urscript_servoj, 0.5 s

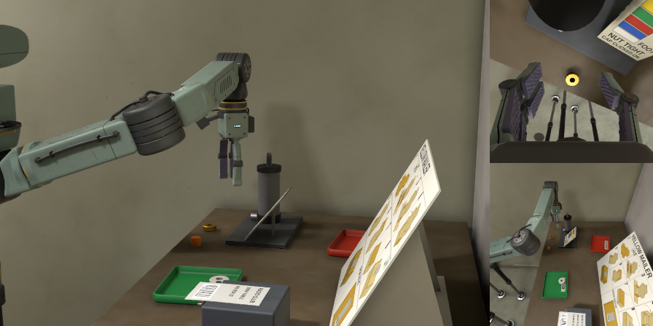R joints 0 108 -79 87 -72 101 -122, 593 388 948, 0 0 -100, 54 -84 0, 73. Torso joints 578. Base. Camera 1170 -1225 1313, -32 93 -19, 95 32 0
servoj([-0.0045, 1.8830, -1.3810, 1.5216, -1.2578, 1.7653, -2.1280])
rq_move(100)
set_torso([0.578])
set_base([0.000, 0.000, 0.0000])

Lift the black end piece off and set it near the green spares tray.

servoj([-0.2329, 1.9676, -1.4208, 1.0181, -1.2989, 1.8911, -2.3749])
rq_move(99)
